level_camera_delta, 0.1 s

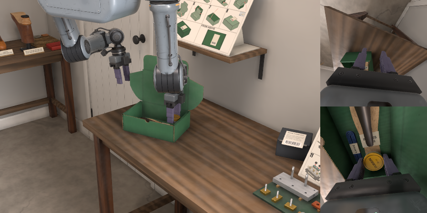R 56 783 1590, 0 100 0, 46 0 89, 54. L -175 692 1809, 13 99 -10, 66 -1 75, 40. Base. Camera 850, 0 42 91, 100 0 0

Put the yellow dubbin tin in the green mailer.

R499531500500500500514 L500500500
